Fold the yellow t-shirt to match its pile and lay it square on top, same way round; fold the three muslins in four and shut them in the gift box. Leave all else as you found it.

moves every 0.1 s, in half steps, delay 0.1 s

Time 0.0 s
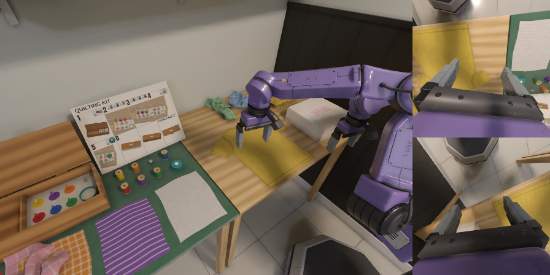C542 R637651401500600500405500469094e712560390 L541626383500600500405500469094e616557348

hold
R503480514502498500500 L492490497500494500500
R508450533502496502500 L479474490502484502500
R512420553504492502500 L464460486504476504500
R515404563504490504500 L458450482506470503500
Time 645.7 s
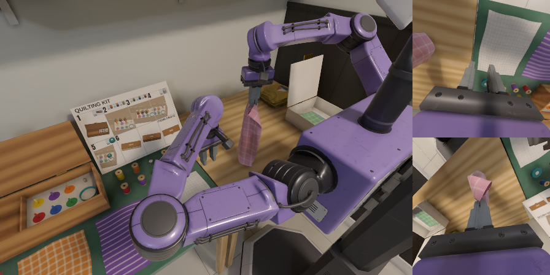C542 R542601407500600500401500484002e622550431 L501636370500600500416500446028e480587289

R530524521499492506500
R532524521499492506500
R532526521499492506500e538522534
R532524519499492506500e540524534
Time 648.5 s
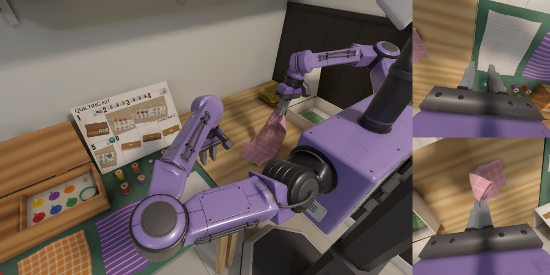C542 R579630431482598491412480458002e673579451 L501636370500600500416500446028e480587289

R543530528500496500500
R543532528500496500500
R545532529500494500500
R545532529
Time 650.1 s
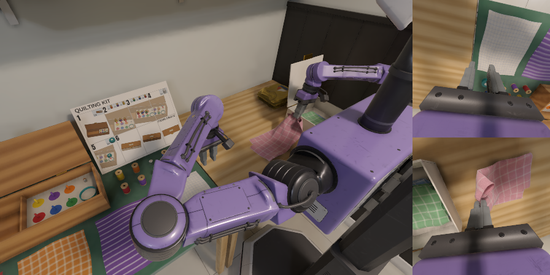C542 R608648450482598489415479452002e700593437 L501636370500600500416500446028e480587289

R502500502
hold
hold
hold
R509518505504500496500
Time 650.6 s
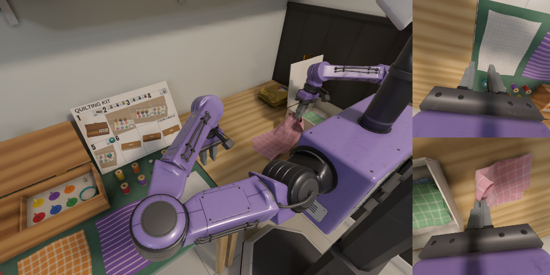C542 R609648450482598489415479451002e700594437 L501636370500600500416500446028e480587289

R515536510507500489500
R522552514508500485500
R524556516510500483500
R522556514510500483500
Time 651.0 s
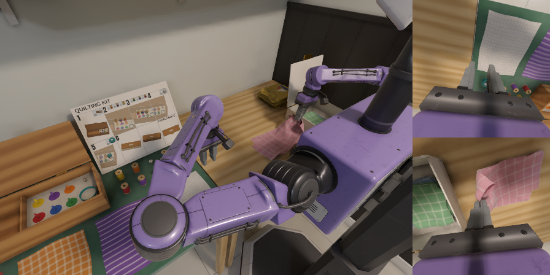C542 R611653451487599492414485450002e700594437 L501636370500600500416500446028e480587289

R522556514510500483500
R519554512510500483500
R519554512512500481500e482512516 Le500498500
R517552510512500481500
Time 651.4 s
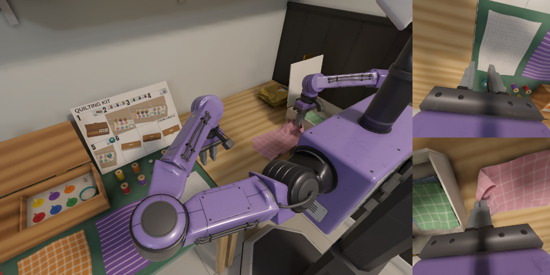C542 R614662454497600498413496450002e698595439 L501636370500600500416500446028e480587289

R515552508512500481500
R513552509512500481500
R511550507512500481500
R507536505
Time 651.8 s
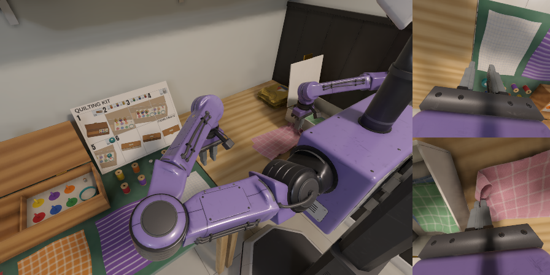C542 R617671455507600504414508450002e694597442 L501636370500600500416500446028e480587289

R504520502
hold
hold
hold
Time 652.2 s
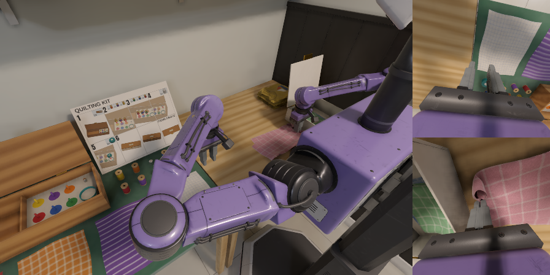C542 R617674456512599507414514451002e691597444 L501636370500600500416500446028e480587289

hold
R500500500500500500524
hold
R500500500
hold
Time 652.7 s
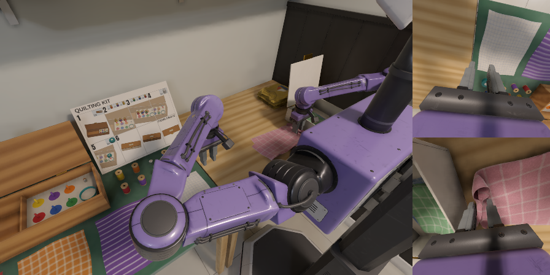C542 R617674456512599507414514451026e691597444 L501636370500600500416500446028e480587289

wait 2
R498492500
R498480498
R494460497
R491438493498500502500
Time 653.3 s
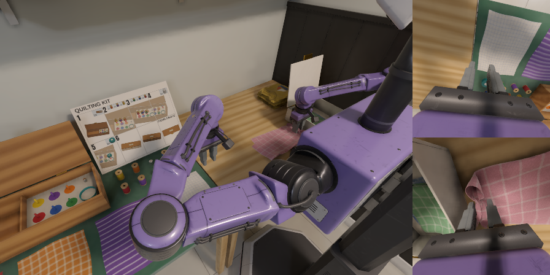C542 R617673456512599507414514450026e691597444 L501636370500600500416500446028e480587289

R489436493
R491454495498500502500
hold
hold
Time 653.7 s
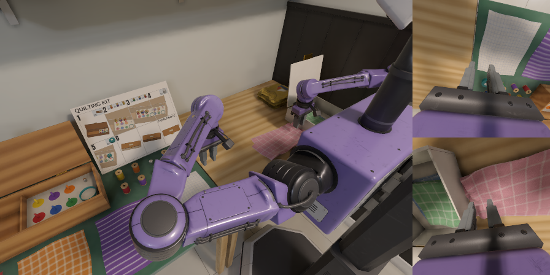C542 R616664455511599507414513450026e692594443 L501636370500600500416500446028e480587289

hold
hold
R477474488498500502506
R451450477498498504500
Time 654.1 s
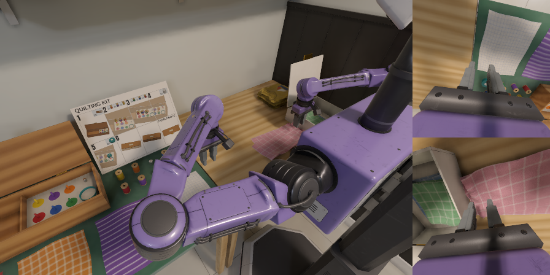C542 R615664454511599506414512450026e692594443 L501636370500600500416500446028e480587289

R426442466497496506500e447476530
R415454461497494506500e433478535
R409474457496494504500e418482539
R405488456496494504500e408482538
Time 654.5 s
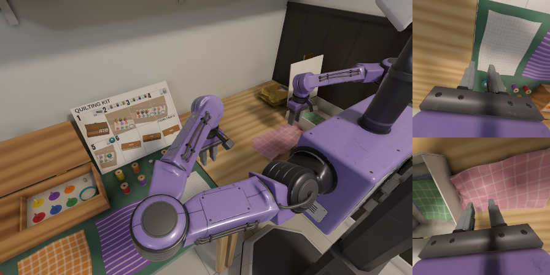C542 R605656450508600505415509448032e685591447 L501636370500600500416500446028e480587289

R402496452496492504500e403488536
R398500451496492504500e397490531
R398498451498492504500e394492525
R398502451498492504500e393496519
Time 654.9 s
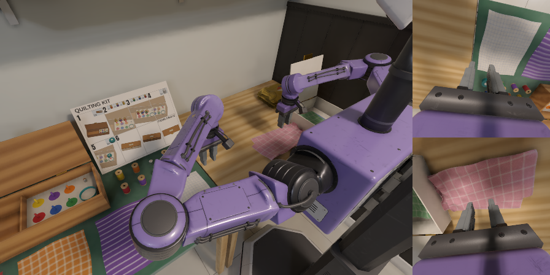C542 R589655442506600504417507445032e670588453 L501636370500600500416500446028e480587289

R398508451498492504500
R398516451498492504500
R400530452498492504500e392514502
R405542454498492504500e397526497
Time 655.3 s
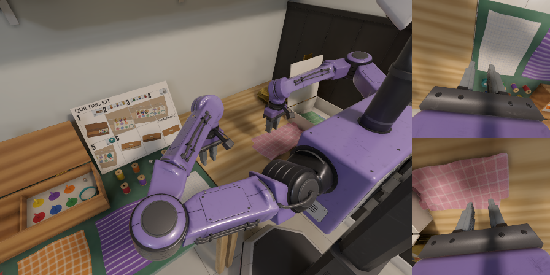C542 R573656435504600503419505441032e653588456 L501636370500600500416500446028e480587289

R413562459e403542492
R426574464498496502500e419546491
R449562475
R472540487
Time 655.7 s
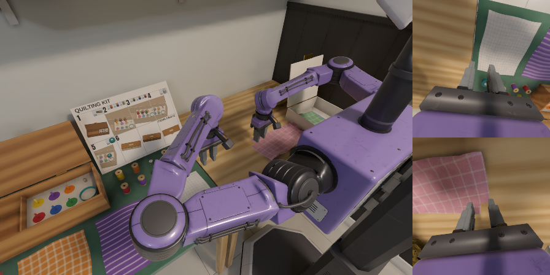C542 R559667428504600502421504439032e634594454 L501636370500600500416500446028e480587289

hold
hold
hold
hold
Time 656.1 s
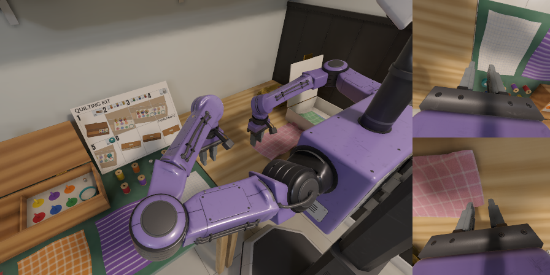C542 R558669427503600502421504439032e633595454 L501636370500600500416500446028e480587289

R496518498
R491536495
R491548495
R496548496502500500500e485528496
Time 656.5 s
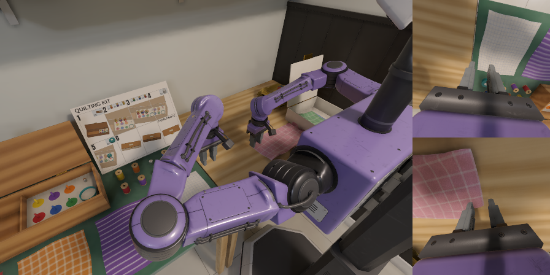C542 R557672427503600502421504439032e632596454 L501636370500600500416500446028e480587289

R498536498e492524497
R500526500
hold
R500506500
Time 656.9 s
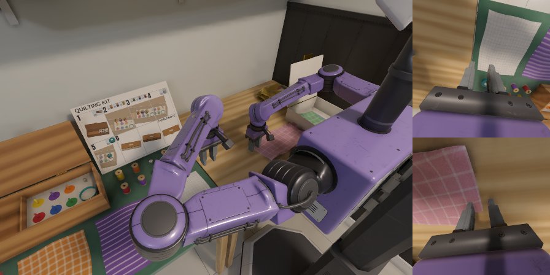C542 R556678426503600503421504439032e630600453 L501636370500600500416500446028e480587289

hold
hold
R504502502500500500494
R506502503
R509504505
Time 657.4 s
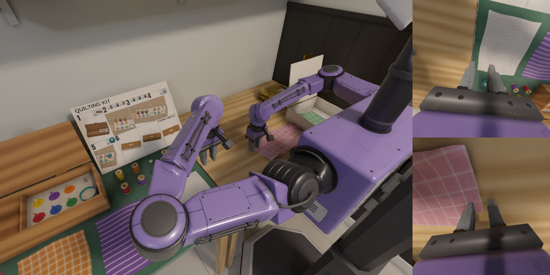C542 R557678426503600503421504439026e630600453 L501636370500600500416500446028e480587289

R509502507500500500494
R511502507
R509502507500500500494
hold
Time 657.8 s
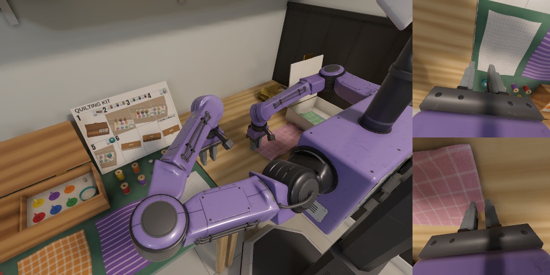C542 R558678427503600503421504439014e632600454 L501636370500600500416500446028e480587289

R502502504500500500495
hold
R502502502500500500497
hold
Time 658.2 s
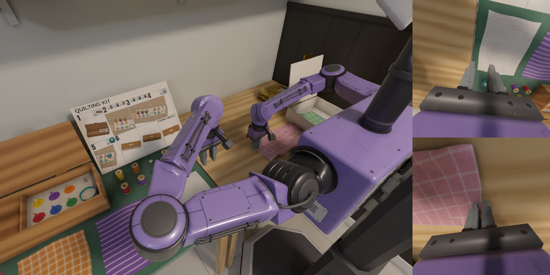C542 R558678428503600503421504439003e632600454 L501636370500600500416500446028e480587289

R502504502500498500497
hold
hold
hold
hold
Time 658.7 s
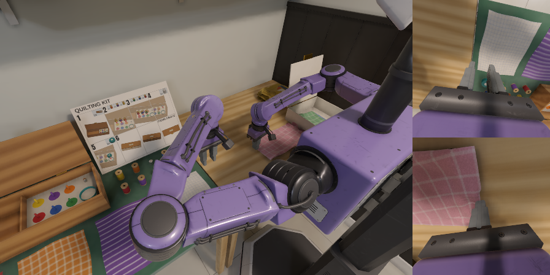C542 R558678428503600503421504438000e633600454 L501636370500600500416500446028e480587289

R502492504500502500500
R505480508498506500500
R506466517498510500500e517484504
R507458525500514500500e521480506
R506462536500520500500
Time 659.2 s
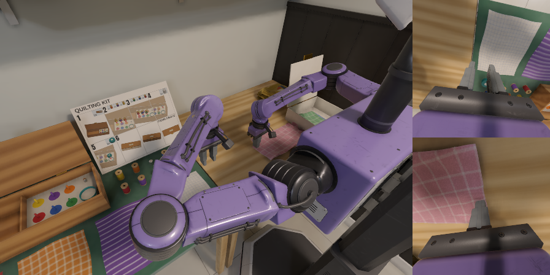C542 R559675429503600502419503441000e634598454 L501636370500600500416500446028e480587289

R505472544500526500500
R504490552500528500500
R504506552500528500500
R505522546500522500500
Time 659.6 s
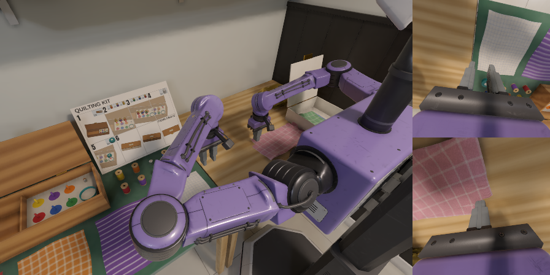C542 R560671436503600501412503452000e637596455 L501636370500600500416500446028e480587289

R506528536500518500500
R504524522
hold
hold
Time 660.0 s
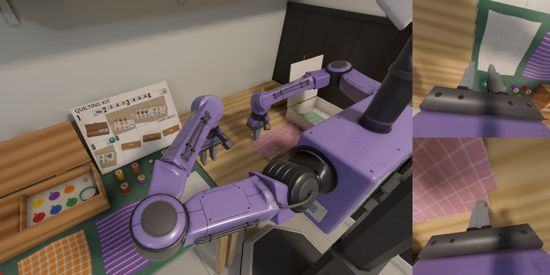C542 R560675441503600501408503461000e638597455 L501636370500600500416500446028e480587289

hold
hold
R499486486500492500538e500500500
R495472468500484500500e496496500
R490468447500472502500
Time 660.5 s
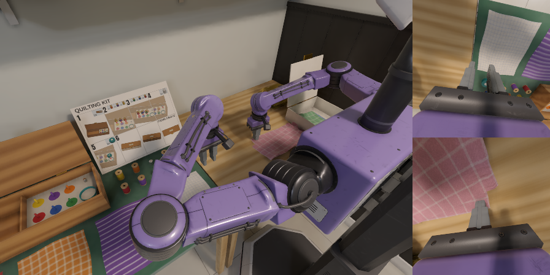C542 R560674441503600501409503459000e638597455 L501636370500600500416500446028e480587289

R485476431498466504500
R486500429498464502500
R489520437498468502500
R494536458
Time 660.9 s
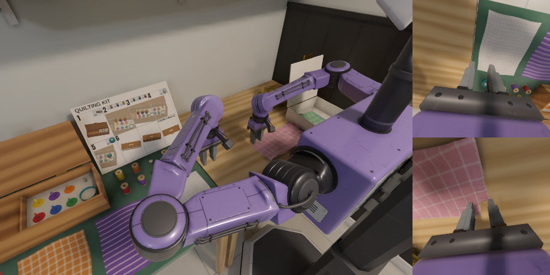C542 R558672430502600501418502442038e635597455 L501636370500600500416500446028e480587289

R498540478e490526497
R499534492e496522498
R502526498e498522498
R500514500
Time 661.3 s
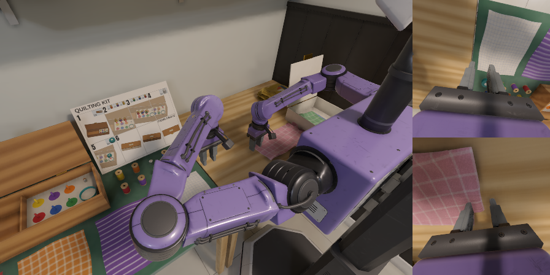C542 R558677427501600501421502439038e633600454 L501636370500600500416500446028e480587289

R500508500
hold
hold
hold
R504504504500500500494
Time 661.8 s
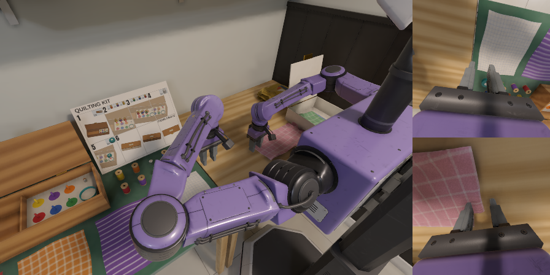C542 R558678427501600501421502439038e633601454 L501636370500600500416500446028e480587289

R507504505
R509504507498500500494
R511504507
R511504507498500500494
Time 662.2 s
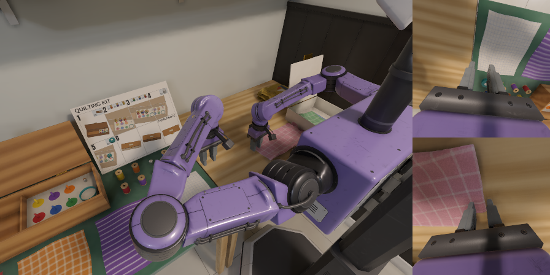C542 R558678428501600501421502439026e634601454 L501636370500600500416500446028e480587289

R511504509
R511506509500500500494
R511506509
R509506507500500500495
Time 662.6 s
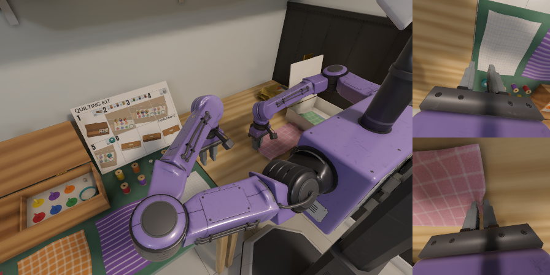C542 R560678428501600501421501438014e636601455 L501636370500600500416500446028e480587289

hold
R502506502500500500497
hold
R500506500500500500497
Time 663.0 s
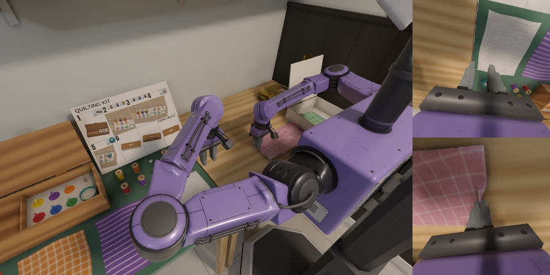C542 R561678429501600501421501438002e637600455 L501636370500600500416500446028e480587289

hold
hold
R502492502500502500504
R505480506500504498500
R505466513500510498500
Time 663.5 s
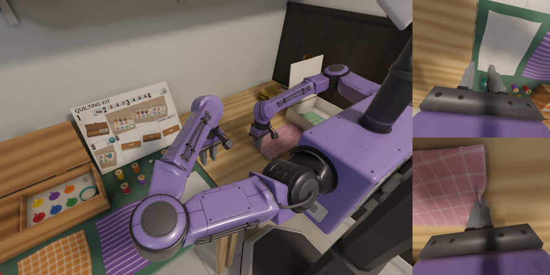C542 R561677429501600501421502439002e637600455 L501636370500600500416500446028e480587289

R505460524500516500500e512478503
R504464534500522500500e516484502
R502474542500526500500
R503490546500528500500
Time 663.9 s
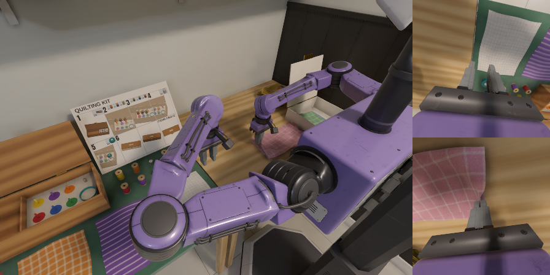C542 R561672433501600501416502446002e639597455 L501636370500600500416500446028e480587289

R503506548500526500500
R504522542500522500500
R503530532500518500500
R502526520
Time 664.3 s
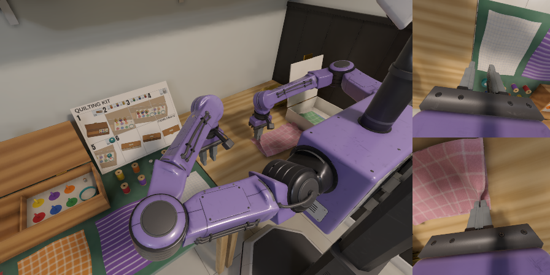C542 R562673440502600501409502458002e641596456 L501636370500600500416500446028e480587289

R501514510
hold
hold
hold
hold
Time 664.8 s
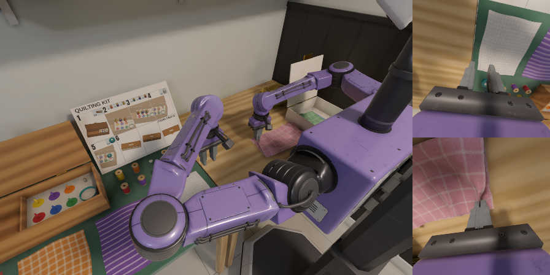C542 R562675442502600501408502461002e641598456 L501636370500600500416500446028e480587289

R500500500500500500528
hold
hold
hold
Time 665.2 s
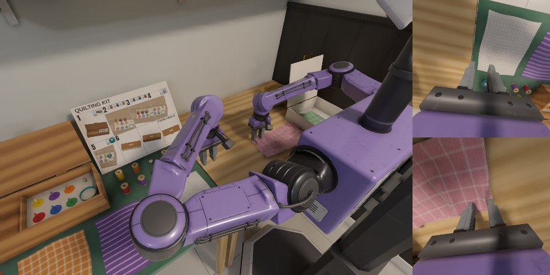C542 R562675442502600501408502461030e641598456 L501636370500600500416500446028e480587289

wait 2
R500494500
R500482498e500498500
R500468496
R499454490502500498500
R499456490
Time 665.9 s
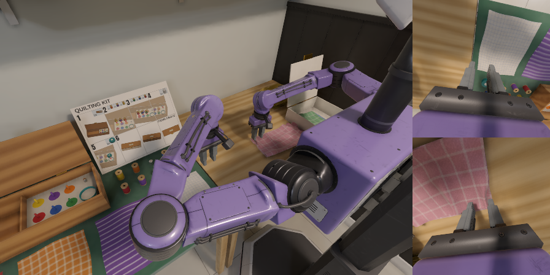C542 R562672441502600501408502461030e641597456 L501636370500600500416500446028e480587289

R501470490
R502486496500500498500
R502496498
hold
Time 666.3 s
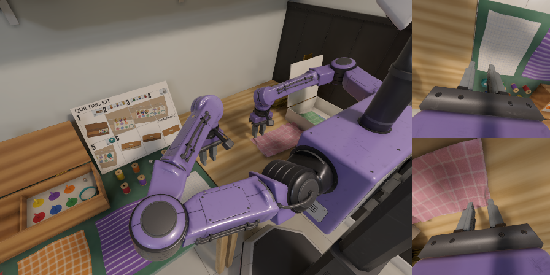C542 R562668440503600502408503461030e641593456 L501636370500600500416500446028e480587289

hold
R501492486502500498514
R503488470502500496500
R507490451501500494500e486488498
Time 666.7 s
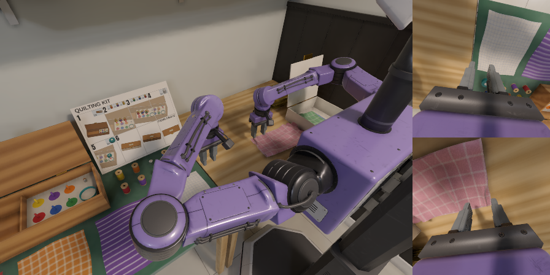C542 R562667439503600502408504461044e640593455 L501636370500600500416500446028e480587289

R510498445501500494500e479496496
R510510447
R509518457502500496500
R507518471
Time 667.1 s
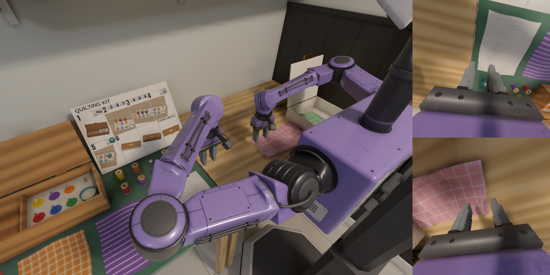C542 R563667431506600503408507461044e638592455 L501636370500600500416500446028e480587289

hold
R503504494
hold
hold
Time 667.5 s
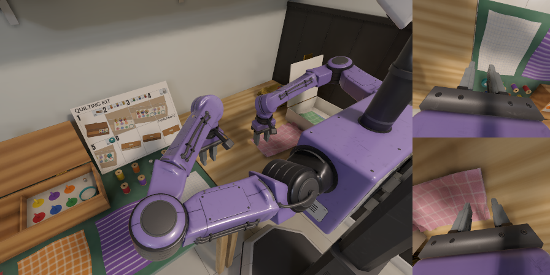C542 R564669428507600503408508461044e636592455 L501636370500600500416500446028e480587289

hold
R496520496
R493538495
R493550495
R496546498e490530499
